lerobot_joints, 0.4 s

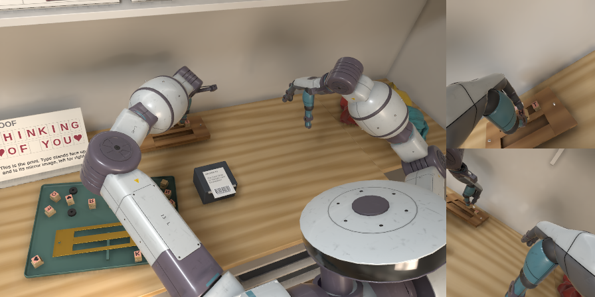R joints 107 55 -40 117 -116 102 -135, 720 -283 245, 0 0 -100, 100 0 0, 119, tips 21 -14 152, 30 130 154, 6 130 155. L joints 142 24 -111 75 81 -60 56, 957 61 92, -10 0 -100, -100 -1 10, 4, tips 21 -41 152, 24 -74 154, 9 -55 79. Torso joints 276. Base. Camera -13 418 1018, 60 -35 -72, -39 -91 12
{"right_j1.pos": 107.1, "right_j2.pos": 55.1, "right_j3.pos": -40.3, "right_j4.pos": 116.7, "right_j5.pos": -116.2, "right_j6.pos": 101.5, "right_j7.pos": -134.6, "right_grip.pos": 100, "right_thumb_x.pos": 21.3, "right_thumb_y.pos": -13.6, "right_thumb_z.pos": 151.9, "right_index_x.pos": 30.0, "right_index_y.pos": 129.6, "right_index_z.pos": 153.6, "right_middle_x.pos": 5.7, "right_middle_y.pos": 130.3, "right_middle_z.pos": 154.5, "left_j1.pos": 141.5, "left_j2.pos": 24.3, "left_j3.pos": -110.5, "left_j4.pos": 75.0, "left_j5.pos": 81.1, "left_j6.pos": -60.4, "left_j7.pos": 56.4, "left_grip.pos": 3, "left_thumb_x.pos": 21.4, "left_thumb_y.pos": -40.9, "left_thumb_z.pos": 152.4, "left_index_x.pos": 23.9, "left_index_y.pos": -74.4, "left_index_z.pos": 154.4, "left_middle_x.pos": 9.0, "left_middle_y.pos": -55.2, "left_middle_z.pos": 78.6, "t1.pos": 275.7, "forward.pos": 0.0, "left.pos": 0.0, "turn_left.pos": 0.0}

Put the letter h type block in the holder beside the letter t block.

{"right_j1.pos": 106.8, "right_j2.pos": 55.3, "right_j3.pos": -40.3, "right_j4.pos": 116.7, "right_j5.pos": -116.2, "right_j6.pos": 101.2, "right_j7.pos": -134.6, "right_grip.pos": 100, "right_thumb_x.pos": 21.2, "right_thumb_y.pos": -13.5, "right_thumb_z.pos": 151.9, "right_index_x.pos": 30.0, "right_index_y.pos": 129.5, "right_index_z.pos": 153.6, "right_middle_x.pos": 5.7, "right_middle_y.pos": 130.2, "right_middle_z.pos": 154.5, "left_j1.pos": 140.1, "left_j2.pos": 20.5, "left_j3.pos": -111.5, "left_j4.pos": 70.6, "left_j5.pos": 79.3, "left_j6.pos": -61.1, "left_j7.pos": 60.5, "left_grip.pos": 0, "left_thumb_x.pos": 22.8, "left_thumb_y.pos": -55.0, "left_thumb_z.pos": 148.2, "left_index_x.pos": 25.8, "left_index_y.pos": -60.9, "left_index_z.pos": 150.1, "left_middle_x.pos": 9.0, "left_middle_y.pos": -55.2, "left_middle_z.pos": 78.5, "t1.pos": 277.5, "forward.pos": -0.1, "left.pos": 0.1, "turn_left.pos": 0.0}
